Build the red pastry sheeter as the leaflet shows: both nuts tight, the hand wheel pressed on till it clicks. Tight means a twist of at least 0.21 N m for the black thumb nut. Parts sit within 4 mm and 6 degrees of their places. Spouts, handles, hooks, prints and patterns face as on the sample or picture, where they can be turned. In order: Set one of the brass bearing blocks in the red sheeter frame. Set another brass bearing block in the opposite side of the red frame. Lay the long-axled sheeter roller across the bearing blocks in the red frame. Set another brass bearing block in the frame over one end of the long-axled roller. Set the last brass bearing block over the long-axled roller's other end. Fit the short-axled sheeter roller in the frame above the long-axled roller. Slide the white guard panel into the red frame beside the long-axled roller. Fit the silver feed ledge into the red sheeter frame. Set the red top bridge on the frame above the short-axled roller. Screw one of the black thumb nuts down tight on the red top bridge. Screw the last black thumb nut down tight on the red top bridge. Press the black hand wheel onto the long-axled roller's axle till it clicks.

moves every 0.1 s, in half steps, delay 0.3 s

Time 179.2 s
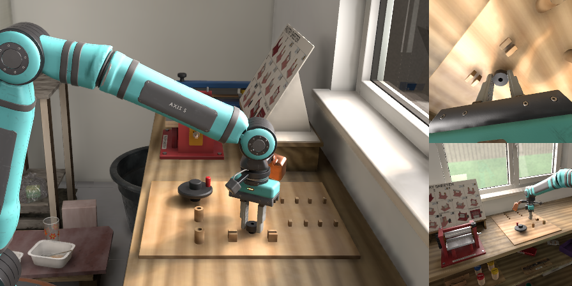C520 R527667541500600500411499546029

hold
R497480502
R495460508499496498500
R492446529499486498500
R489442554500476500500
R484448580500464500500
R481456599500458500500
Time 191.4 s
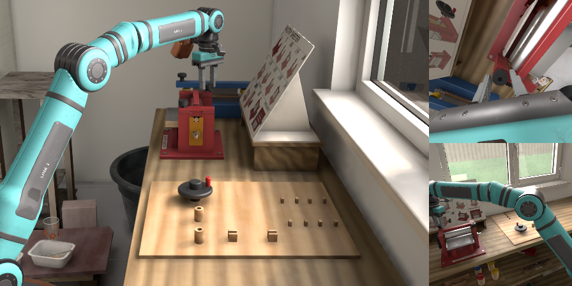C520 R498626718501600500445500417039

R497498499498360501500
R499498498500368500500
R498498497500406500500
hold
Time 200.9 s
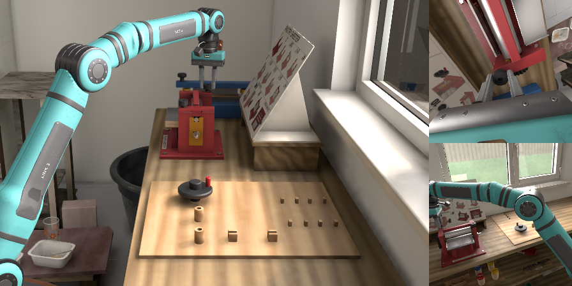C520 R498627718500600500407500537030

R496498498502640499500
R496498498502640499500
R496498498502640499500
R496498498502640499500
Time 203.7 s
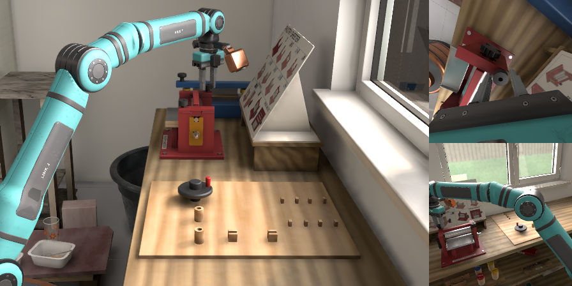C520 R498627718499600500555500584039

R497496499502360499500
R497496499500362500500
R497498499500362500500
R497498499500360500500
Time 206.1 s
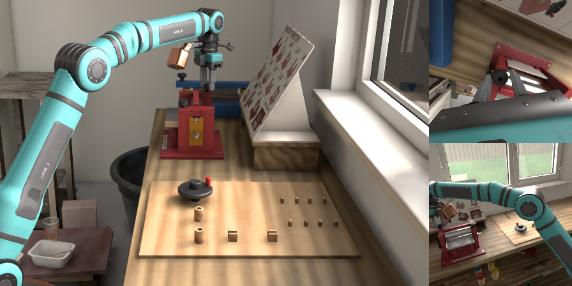C520 R498627718500600500557500418039

R497498499500592500500
R497498499500626500500
R497498499500636500500
R499498498500638500500
R499498498500640500500
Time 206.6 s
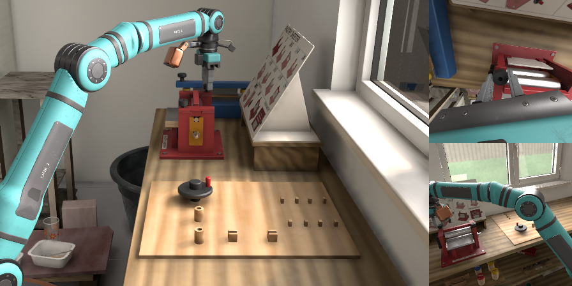C520 R498627718500600500520500402030

R499498498500640500500
R499498498500640500500
R498498497500640500500
R498498497500640500500
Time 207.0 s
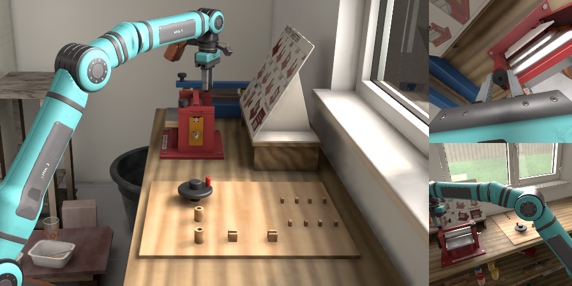C520 R498627718500600500434500425030

R498498497500640500500
R498498497502640499500
R496498498502640499500
R496498498500640500500
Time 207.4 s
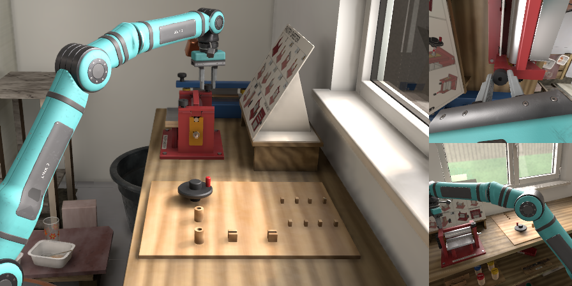C520 R498627718500600500401500487030

R496498498500640500500
R496498498500640500500
R496498498500640500500
R496498498500638500500
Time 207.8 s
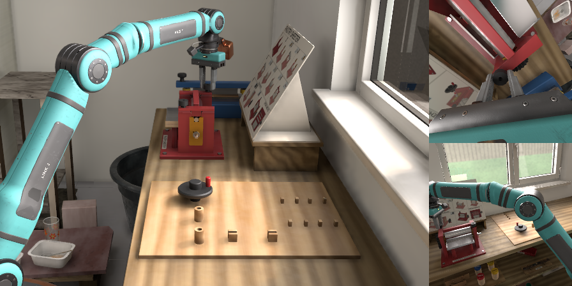C520 R499627718500600500424500564030

R496498498500638500500
R496498498500640500500
R496498498500640500500
R496498498500640500500
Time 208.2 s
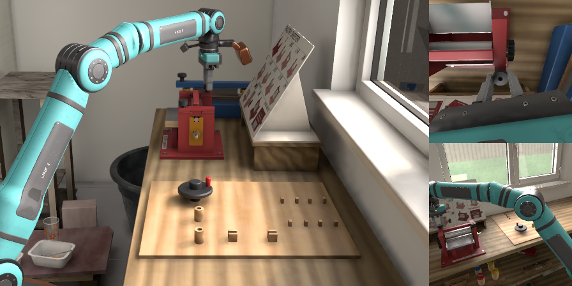C520 R499627718500600500495500600030

R496498498500640500500
R496498498500640500500
R497498499500640500500
R497498499500640500500
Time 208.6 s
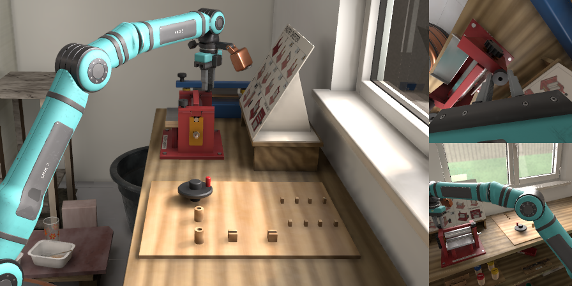C520 R499627718500600500570500572030

R497498499500640500500
R497498499500632500500
R497498499500594500500
hold
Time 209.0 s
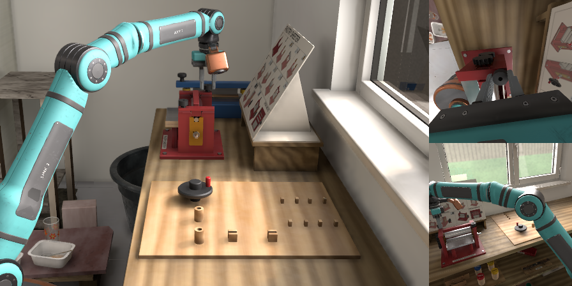C520 R498627718500600500599500487030

hold
hold
hold
hold
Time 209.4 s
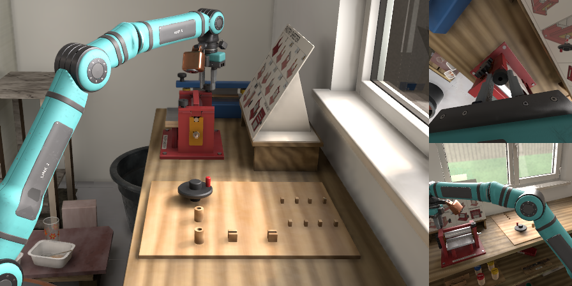C520 R498627718500600500591500458030

R497496499500454500510
R497496499500410500509
R497496499500374500500
R497496499500364500500
R497496499499360498500
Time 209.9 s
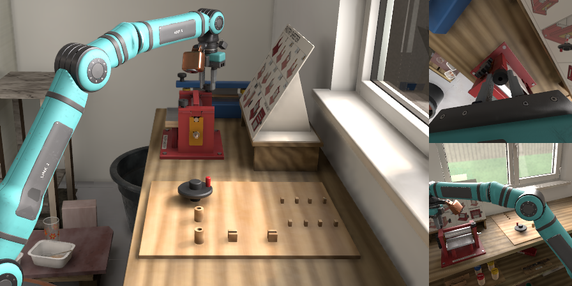C520 R498627718500600500595500469040

R497498499499360498500
R496498498502360499500
R496498498502360499500
R498496497502360499500
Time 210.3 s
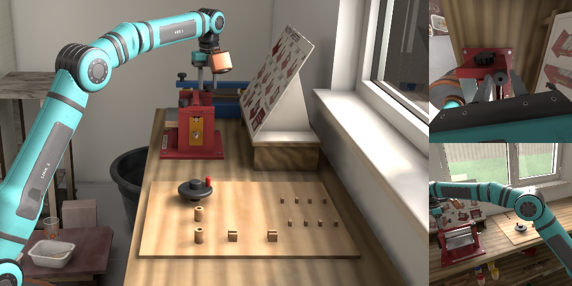C520 R498627718500600500584501555039

R497496499502360499500
R497496499500360500500
R497496499500362500500
R499496498502362499500
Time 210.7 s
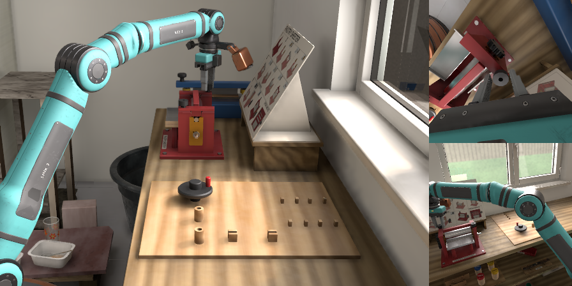C520 R498627718500600500526500596039

R499496498502360499500
R499496498502360499500
R497498499500360500500
R497498499500360500500
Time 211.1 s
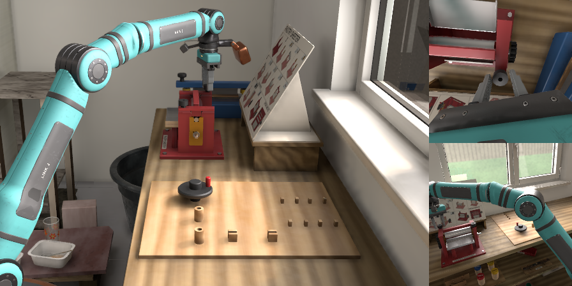C520 R498627718500600500439500579039

R496498498500360500500
R496496498500362500500
R496496498500362500500
R497496499500360500500
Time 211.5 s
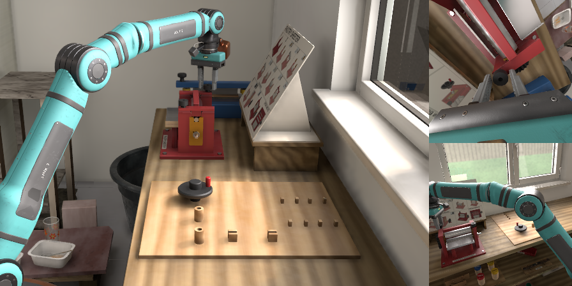C520 R498627718500600500402500519039

R499496498500360500500
R499496498500360500500
R499496498500360500500
R497498499498360501500
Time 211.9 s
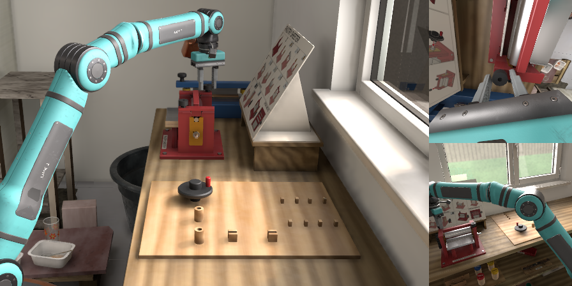C520 R498627718500600500426500433039

R497498499498360501500
R497498499498362501500
R497496499500368500500
R497496499500406500500
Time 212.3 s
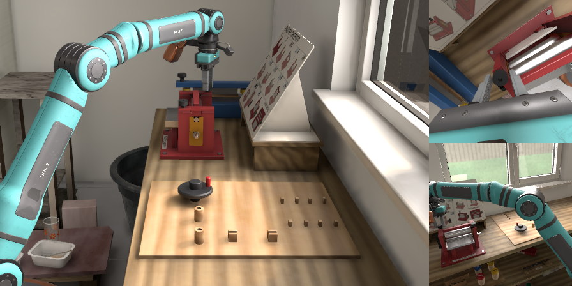C520 R498627718500600500488500401039

hold
R497496499499484498500
hold
hold
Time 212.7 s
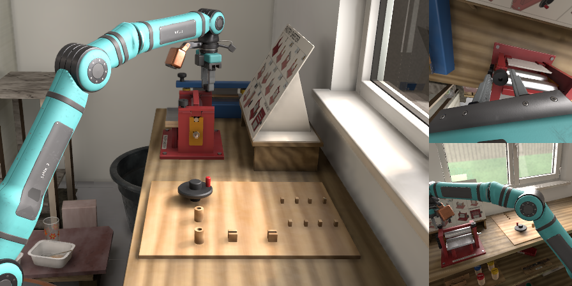C520 R498627718499600500554501416039

hold
R499498498500546500461
R497498499500592500500
R497498499500626500500
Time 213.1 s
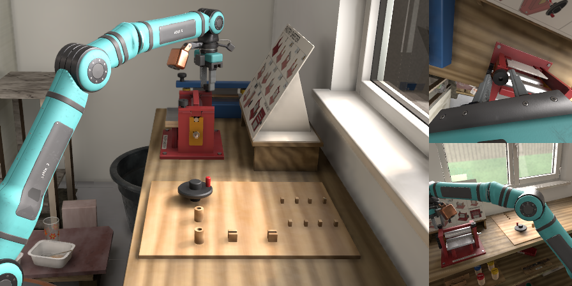C520 R498627718500600500557500418039

R497498499500636500500
R497498499500640500500
R497498499500640500500
R497498499500640500500
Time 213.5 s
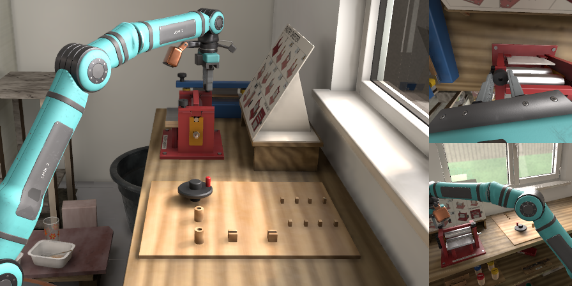C520 R498627718500600500510500400030

R497498499502640499500
R496498498502640499500
R496498498500640500500
R496498498500640500500
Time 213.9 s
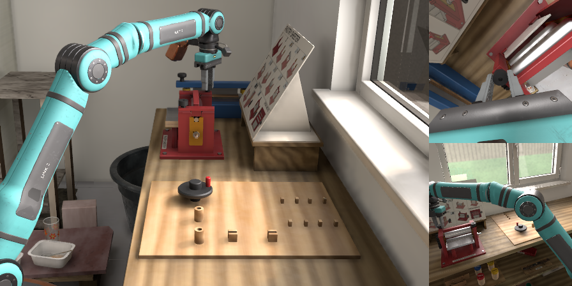C520 R498627718500600500426500433030

R497498499500640500500
R497498499500638500500
R497498499500638500500
R496498498500640500500
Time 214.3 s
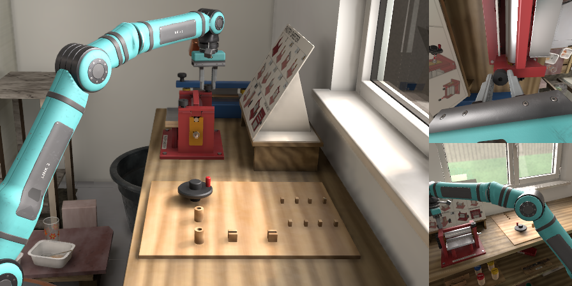C520 R498627718500600500400500508030

R496498498500640500500
R496498498500640500500
R496498498500640500500
R496498498500640500500
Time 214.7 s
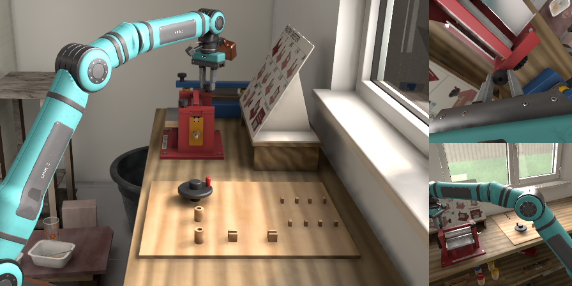C520 R498627718500600500430500572030

R497498499500640500500
R497498499500640500500
R497498499500640500500
R497498499500640500500
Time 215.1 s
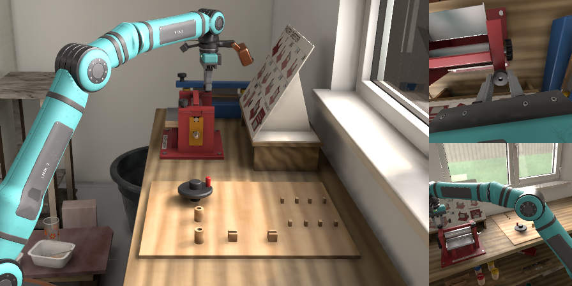C520 R498627718500600500505500600030

R497498499500640500500
R497498499500640500500
R497496499500500500500
hold
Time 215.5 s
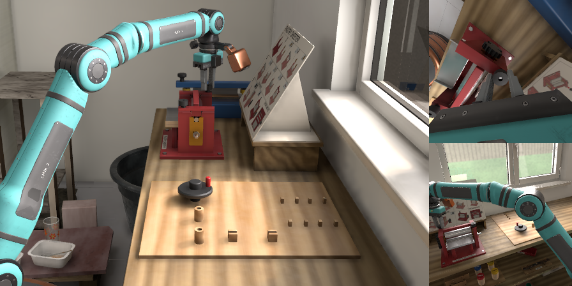C520 R498628718500600500582500557030

hold
hold
hold
R497496499500492500511
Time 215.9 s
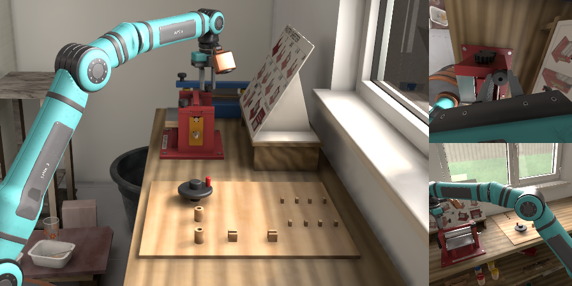C520 R498628718500600500586500551030

hold
hold
R499496498
hold
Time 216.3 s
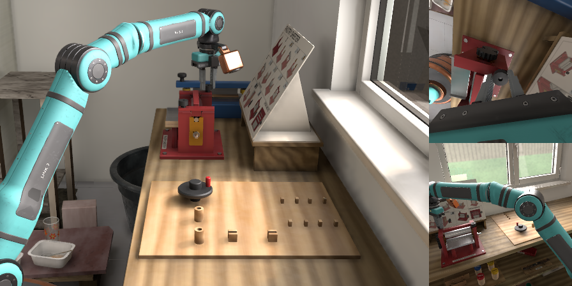C520 R498627718500600500583500556041

hold
R496496498
hold
hold
R497496499
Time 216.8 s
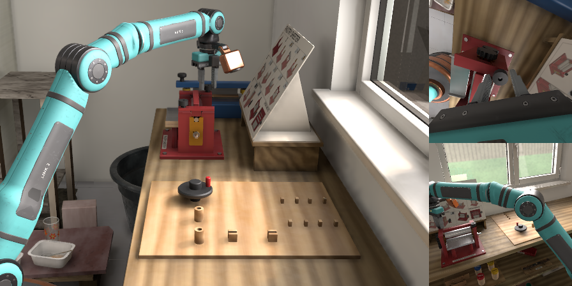C520 R498627718500600500582500557041

R497494499
R497476499
R497458495
R497446476498498497500
R497448453494496494506
R495466416489490490500
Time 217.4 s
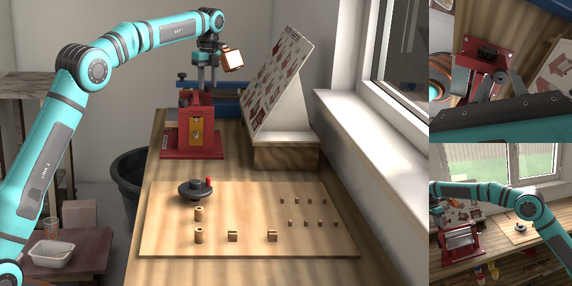C520 R498623718500600500582500557041

R493490385485486488500
R493506366483484487500
R492514357482484485500
R492516357482484483500
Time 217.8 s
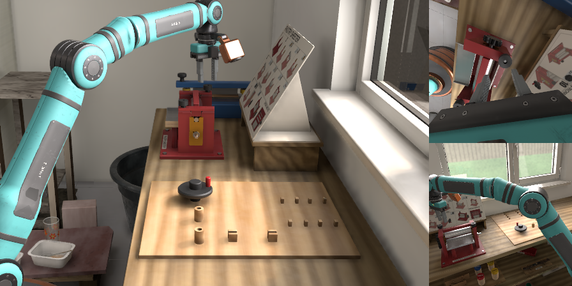C520 R498619707504600495579500561047

R494516356482484483500
R494514356482484483500
R495514358482484483500
R493514359484484482500
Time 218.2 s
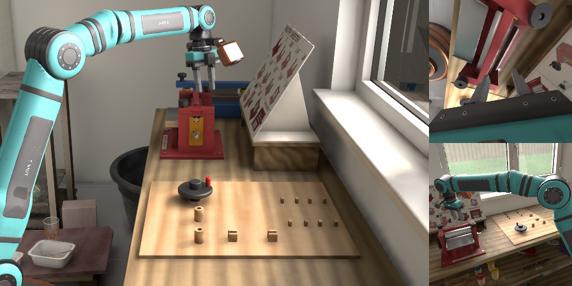C520 R497622683514598486573500568047

R495514358484484482500
R495514358484484482500
R493514359484484482500
R493514359486484481500
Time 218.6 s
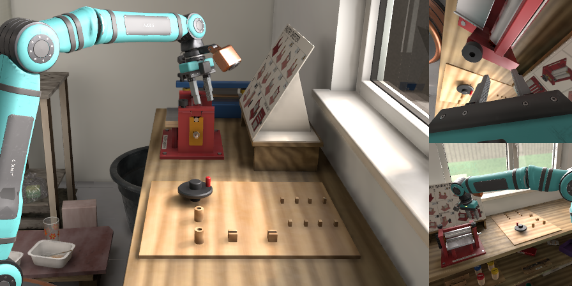C520 R496625659525594478566499575047

R493514359486484481500
R493514359486484481500
R494514360486484481500
R494512360486484478500
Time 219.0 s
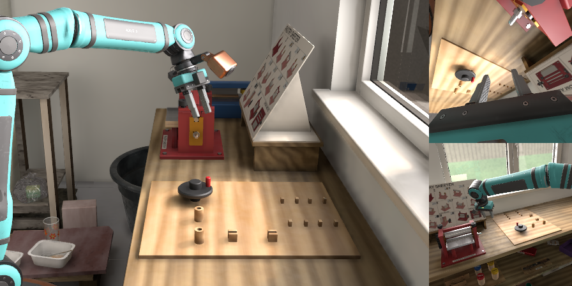C520 R495628635537589473559499581047

R494512360488484477500
R494512360489484479500
R494516365489484479500
R495526377490486480500
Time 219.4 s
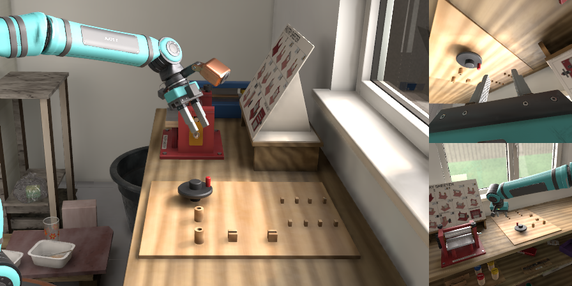C520 R494631611550581471551500586047

R494540395492488484500
R494558422494492487500
R495568447495494491500
R498562471
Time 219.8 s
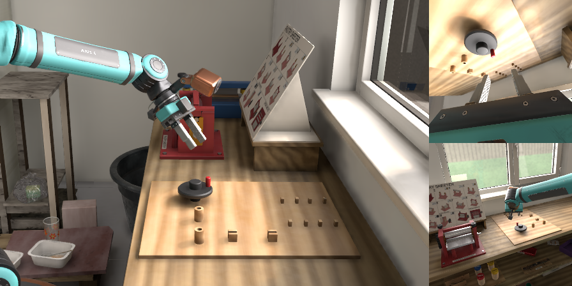C520 R493635590561574471543499590047

R498548485
R499526494
hold
R497502499
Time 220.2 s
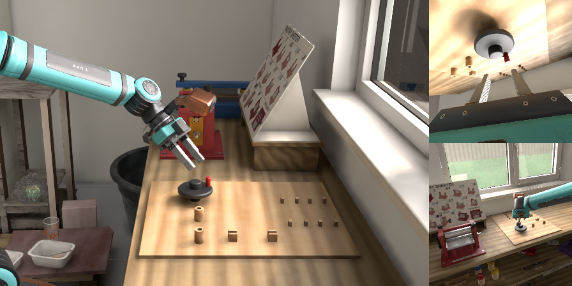C520 R493646583565571471540500591047

hold
hold
hold
R498508501
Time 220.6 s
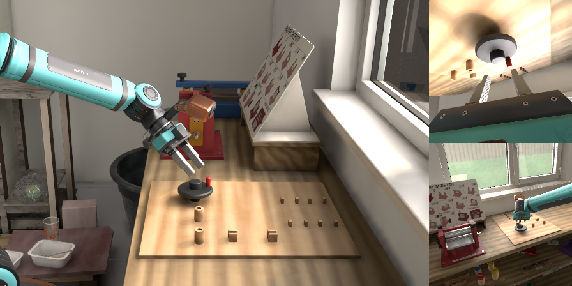C520 R493648583565571471540500591047

R498520501
R498530501500502500500
R498536501
R498536501
R497536499
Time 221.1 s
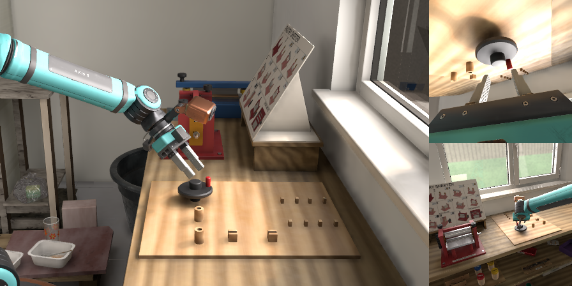C520 R493650583565571471541500591047

R499526498
R499518498
hold
R497504499
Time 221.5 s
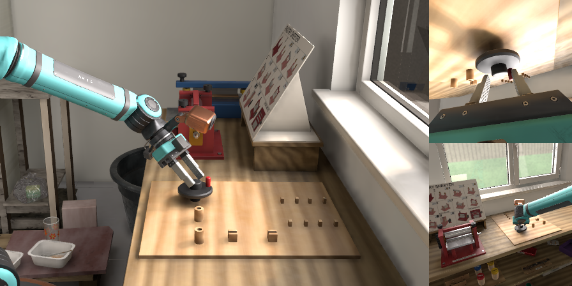C520 R493657583564571471541500591047

hold
R497498499500500500460
R497498499500500500460
R497498499500500500467
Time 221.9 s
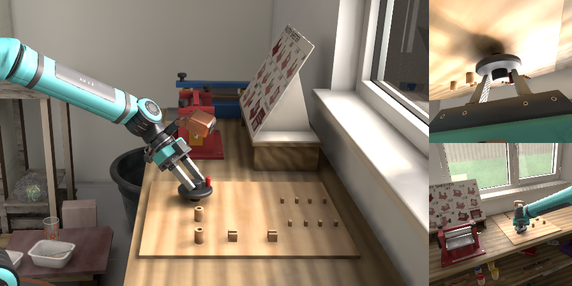C520 R493658583564571471541500591047

hold
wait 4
R499478498
R498458501
R498438504501504502500
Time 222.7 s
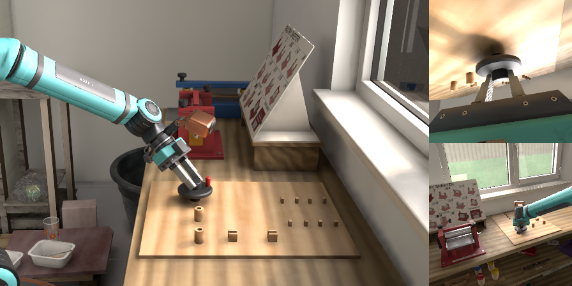C520 R493658583564571471541500591032

R495434508501508506500
R495452515502518515500
R494476525503524524500
R494496532504530530500
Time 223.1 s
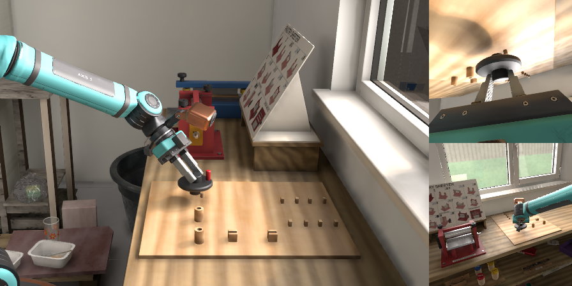C520 R493651583563572470543500590032

R493504537504532533500
R491506539505534532500
R491506539507534534500
R491506539508536532500
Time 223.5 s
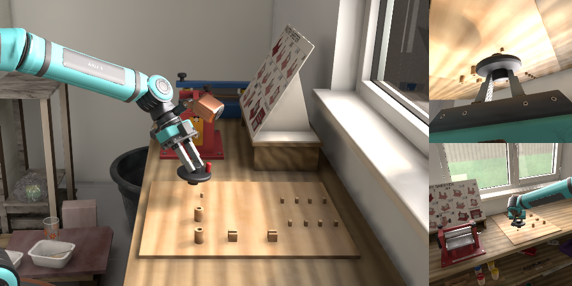C520 R492648588546581463556506583032

R491506539510536531500
R491504539510534531500
R489504540512534530500
R490504541513534532500
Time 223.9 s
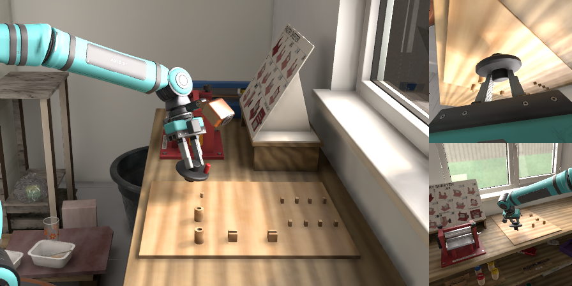C520 R491650596519590461571515568032

R490504541514534531500
R493504542516534530500
R493502542516534530500
R491502543518534529500
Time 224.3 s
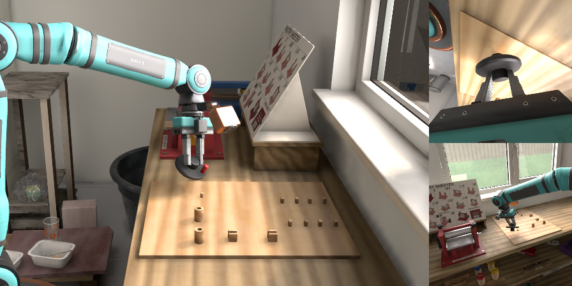C520 R490651602498594466579523557032

R492502545518534529500
R494500544520536528500
R495500545520534528500
R495498545521534527500
